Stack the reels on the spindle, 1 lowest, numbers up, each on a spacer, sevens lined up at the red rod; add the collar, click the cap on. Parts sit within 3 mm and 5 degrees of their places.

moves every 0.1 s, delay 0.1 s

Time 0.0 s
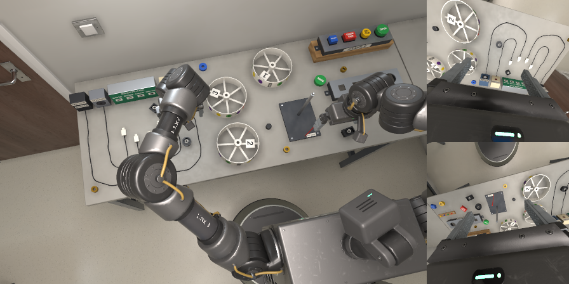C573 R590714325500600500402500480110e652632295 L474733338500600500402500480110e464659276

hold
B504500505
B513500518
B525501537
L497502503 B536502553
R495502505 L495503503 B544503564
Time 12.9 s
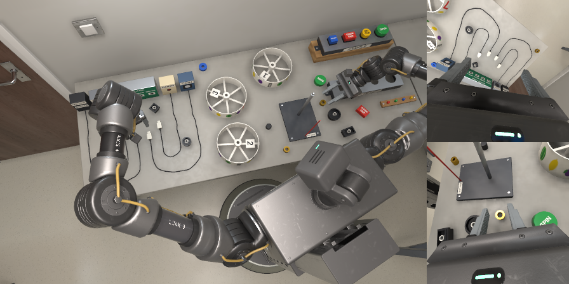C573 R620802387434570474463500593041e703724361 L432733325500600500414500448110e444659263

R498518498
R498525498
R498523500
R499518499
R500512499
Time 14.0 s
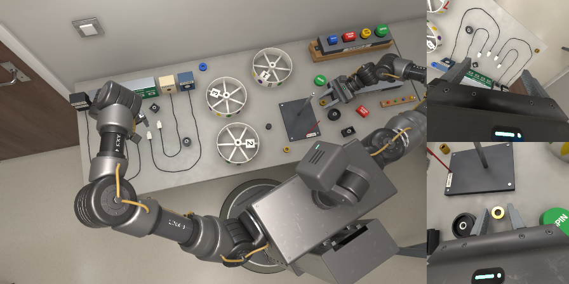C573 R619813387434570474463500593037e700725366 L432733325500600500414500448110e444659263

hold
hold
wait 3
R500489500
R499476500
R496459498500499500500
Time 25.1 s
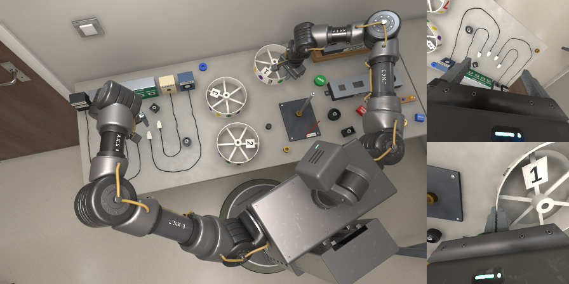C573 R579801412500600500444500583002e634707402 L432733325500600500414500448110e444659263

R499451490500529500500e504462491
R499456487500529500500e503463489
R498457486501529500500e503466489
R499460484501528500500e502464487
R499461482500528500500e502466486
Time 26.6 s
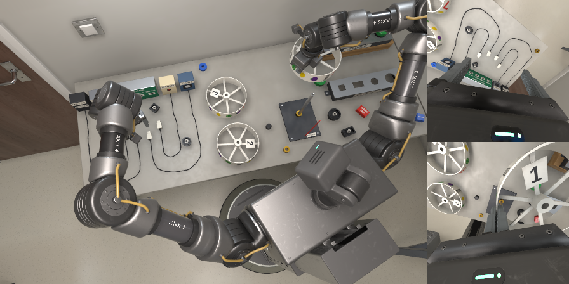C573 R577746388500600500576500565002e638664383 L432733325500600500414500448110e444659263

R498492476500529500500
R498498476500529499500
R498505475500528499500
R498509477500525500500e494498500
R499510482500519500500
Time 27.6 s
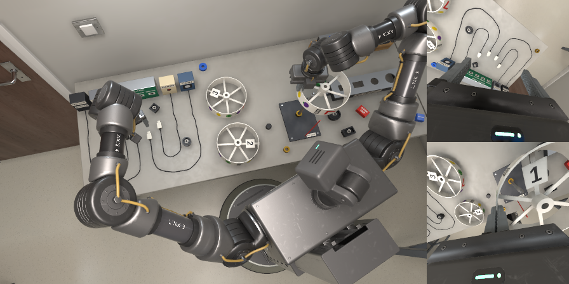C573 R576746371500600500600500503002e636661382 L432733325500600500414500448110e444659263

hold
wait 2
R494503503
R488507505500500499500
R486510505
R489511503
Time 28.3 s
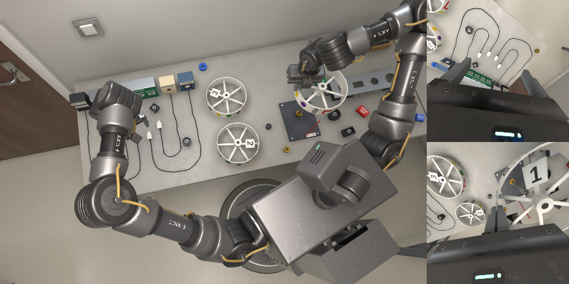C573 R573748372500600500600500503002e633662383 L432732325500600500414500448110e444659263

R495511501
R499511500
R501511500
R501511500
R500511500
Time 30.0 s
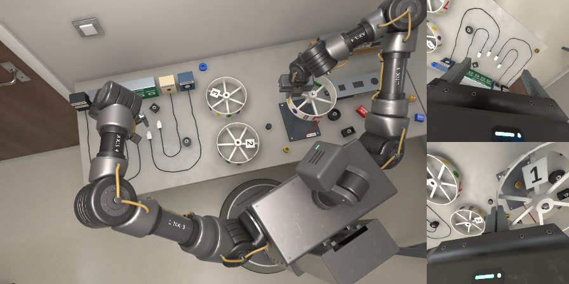C573 R571768373500600500600500503002e624674391 L432733325500600500414500448110e444659263

R500547500e483534515
R500546500e484534513
R500542500e485532511
R500537500
R500530500
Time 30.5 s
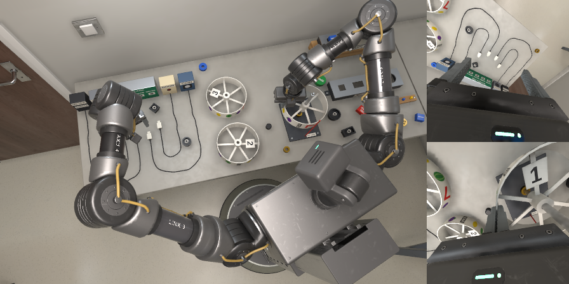C573 R571791373500600500600500503002e617690398 L432733325500600500414500448110e444659263

R500523499
R500515499
R501509500
R501505500
R500502500500500500518
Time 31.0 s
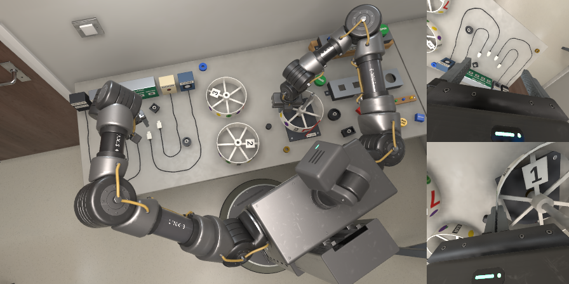C573 R571802373500600500600500503002e614699401 L432733325500600500414500448110e444659263

R500500500
hold
hold
hold
hold
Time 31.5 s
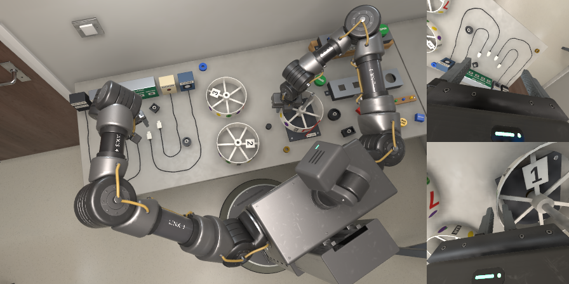C573 R571802373500600500600500503020e614700401 L432733325500600500414500448110e444659263

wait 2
R500489500 L499503497499505500460
R501478502 L497506493498510499460
R504468513 L495511488497517498460
R509466525e530474494 L493514483496523498460
R514471540e537479494 L493516482495527499460
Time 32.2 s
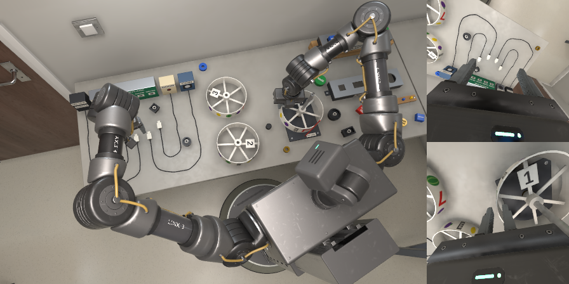C573 R572794376500600500600500503020e617694400 L431736322501600497407500463083e443660263

R517478551500500500504 L492517482495528499465
R520484557 L492517482494527499500
R520487559 L491517482494527500500
R519488556 L491516482494527501500
R517489552 L490516482495528501500
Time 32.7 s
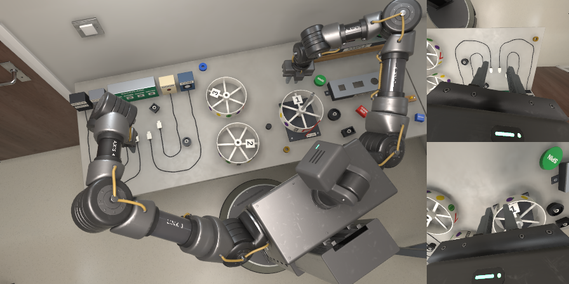C573 R580784401500600499600500503024e635688397 L427744313499599488400500508041e441661262

R513490540 L490516481495528501500
R509494526e502496498 L490517482495527501500
R504497512 L490517483495527502500
L489516483495527503500
L489516484496527504500
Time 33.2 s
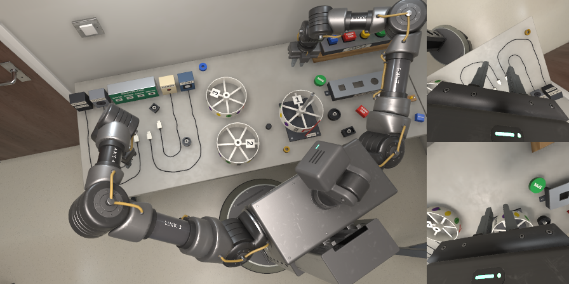C573 R585781415500600499600500503024e639688396 L422752304489598482415500552041e439663260

L488516485496527504500
R500500500 L488516486497527504500
L487516487497527504500
L487516488497527504500
L486517489497528505500
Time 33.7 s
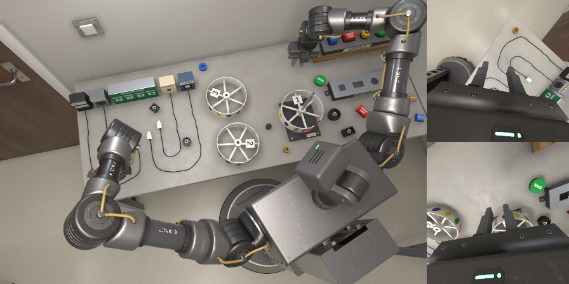C573 R585781415500600500600500503024e639688396 L416760298475596484447500584041e435668254

L486516491498527505500
L486516492498527505500
L485516492499527506500
L485516493500527506500
L485516494500527505500
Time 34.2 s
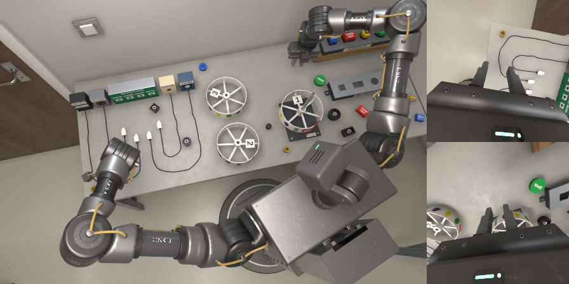C573 R585781415500600500600500503024e639688396 L409768293462592496490500599041e429676244

L485517495500528505500e486537463
L485517496501527505500e487545459
L484517497502527506500e489553454
L484516498502527506500e494555453
L484516498503528505500e500554452
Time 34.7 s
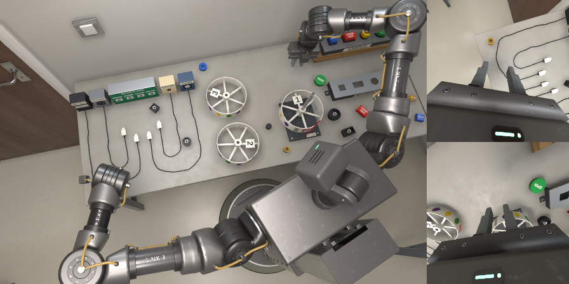C573 R585781415500600500600500503024e639688396 L401776292457589516535500594041e423694226

L484516499503528505500e505550455
L484516501503528505500e509543457
L484516501504528504500e511535463
L484515502504528504500
L484515502505528503500
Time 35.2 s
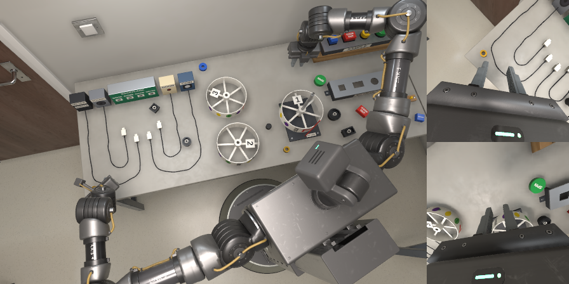C573 R585781415500600500600500503024e639687396 L393784291463584539573500568041e425717205

L485515503505528503500
L485516503506528503500
L485516503506528503500
L486516502506528502500
L486516501505528501500
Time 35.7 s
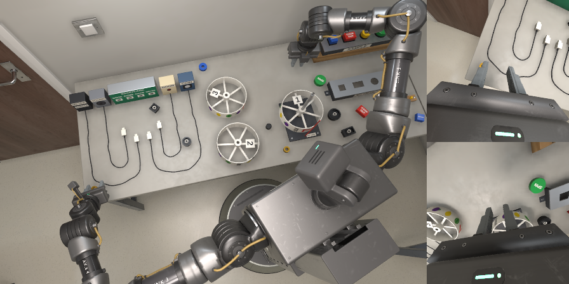C573 R585781415500600500600500503024e639687396 L385792292482579559596500529041e428723198

L486516501505528501500
L486515500506527500500e487499531
L487515500506526500500e486504535
L489515499505524499500
L491510500504519499500
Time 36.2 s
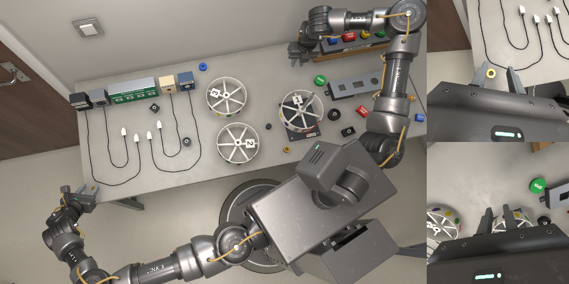C573 R585781415500600500600500503024e639688396 L379799292511573567599500484041e423722210

L494506500502513499500
L498503500501506500500
L500501500
hold
L500499500500500500500
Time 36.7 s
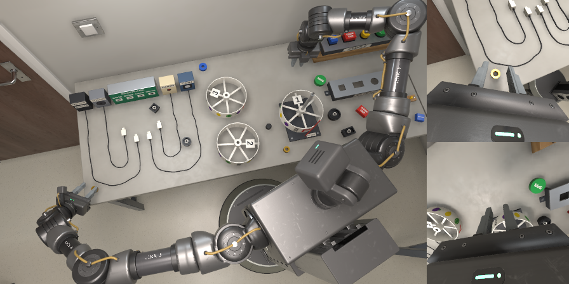C573 R585781415500600500600500503024e639688396 L377802292522571567595500468041e420723222

hold
L500500500
hold
hold
hold
hold
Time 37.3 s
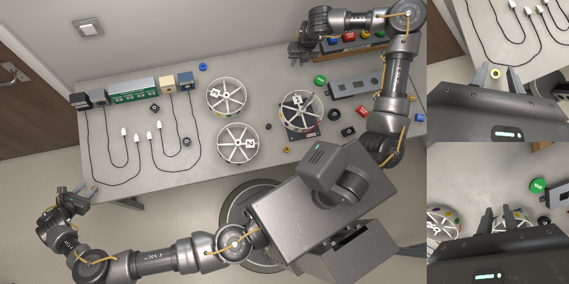C573 R585781415500600500600500503024e639688396 L377802292523571567595500468041e420723222

L500508500
L501517500
L501524500
L501525500
L501519501
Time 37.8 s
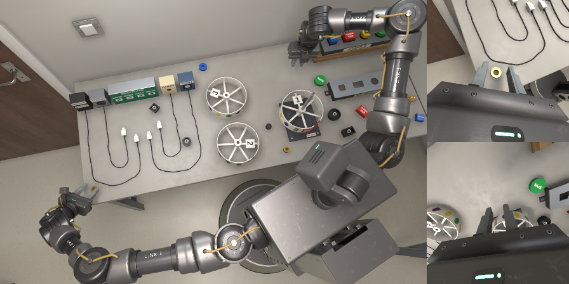C573 R585781415500600500600500503024e639688396 L377807292523571567595500468041e420726223

L501512500
L500505500
hold
L500500500
hold
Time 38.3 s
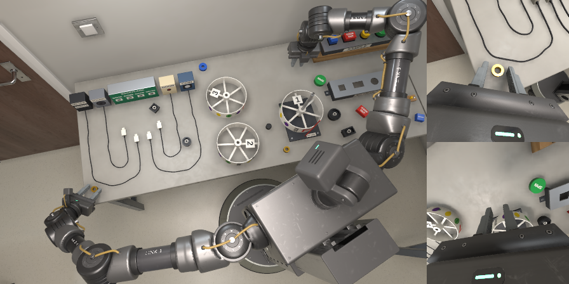C573 R585781415500600500600500503024e639688396 L377813292523571567595500468041e420730225

L500500500500500500460
hold
hold
hold
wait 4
L501490500
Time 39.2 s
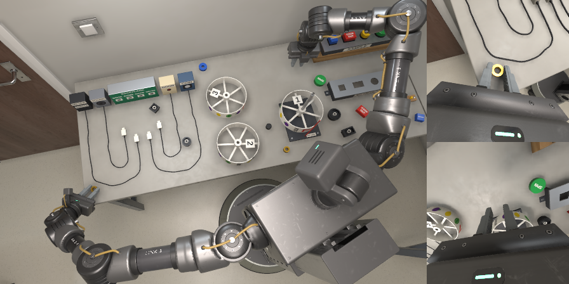C573 R585781415500600500600500503024e639688396 L377813292523571567595500468023e420730225

L503478501
L512467504500501500500
L525464509500503500500
L541468515500505500500
L551475519500507500500
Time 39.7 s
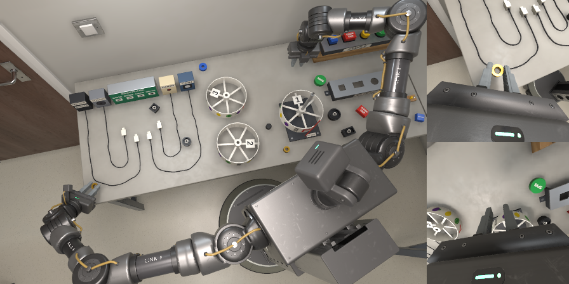C573 R585781415500600500600500503024e638688396 L383801295524571566594500466023e420723219

L556482522500507500500
L558485522500507499500
L558486522500507499500
L558486522500508499500
L558486522501508500500
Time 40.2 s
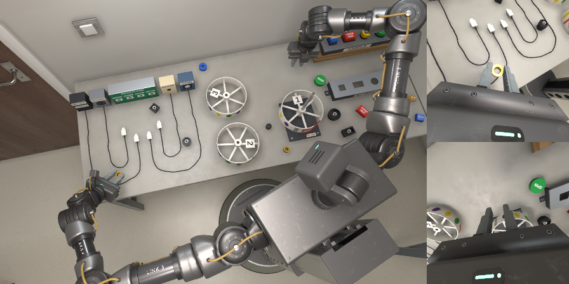C573 R585781415500600500600500503024e638688396 L410793305531571563590500456023e423721210

L557487522500507500500
L558487521500507499500
L557486522500507499500e495493514
L558486521500507499500e494491517
L558485522501507500500e495490524
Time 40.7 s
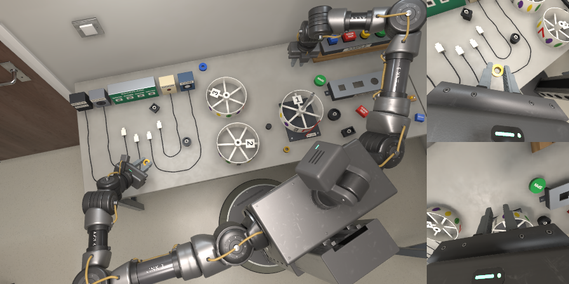C573 R585781415500600500600500503024e638687396 L438787315538571559584500446023e422719213

L557486521500507500500
L557486521500507500500
L557487521500507499500
L557486521501507499500
L557486521500507500500e497486548
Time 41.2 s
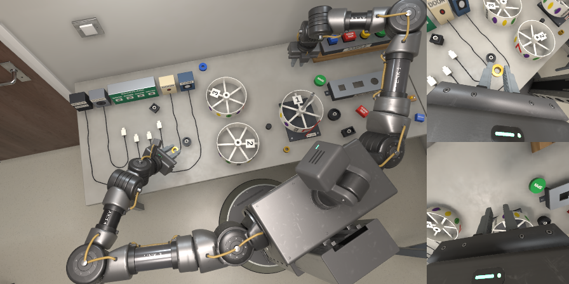C573 R585781415500600500600500503024e638687397 L466780326545571554577500436023e419715227

L557486521500507500500e499484552
L557486522500507500500e502484556
L557486522501507500500e507486559
L558486521500507500500e511486562
L557486521500507500500e515486562
